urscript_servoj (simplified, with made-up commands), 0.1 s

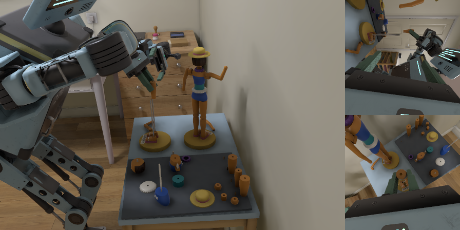R joints 141 12 -95 117 77 -99 122, 456 -22 278, 54 -17 -82, -30 -95 0, 24. L joints 53 61 -21 97 149 -81 -5, 442 271 243, -12 -99 -6, -22 -4 97, 110. Torso joints 351. Base. Camera 595 -1066 741, -6 87 -49, 100 4 -5
right: servoj([2.4550, 0.2012, -1.6592, 2.0490, 1.3506, -1.7248, 2.1212])
right: rq_move(199)
left: servoj([0.9312, 1.0664, -0.3748, 1.6926, 2.6037, -1.4082, -0.0954])
left: rq_move(0)
set_torso([0.351])
set_base([0.000, 0.000, 0.0000])

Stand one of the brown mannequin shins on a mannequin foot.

right: servoj([2.4746, 0.0736, -1.6372, 1.9528, 1.3946, -1.7474, 2.1614])
right: rq_move(204)
